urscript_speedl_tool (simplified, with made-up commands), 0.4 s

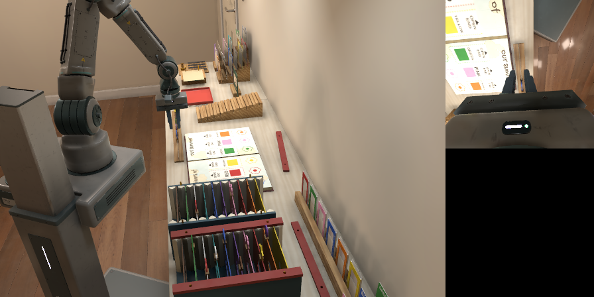R -216 712 1355, 1 100 0, -99 1 -13, 18. Base. Camera 847, -3 52 85, 100 5 0

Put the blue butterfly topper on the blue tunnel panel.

speedl(in_tool([-0.037, 0.005, 0.109, 0.00, 0.00, 0.00]), a=5)
rq_move(214)
set_base([0.000, 0.000, 0.000])
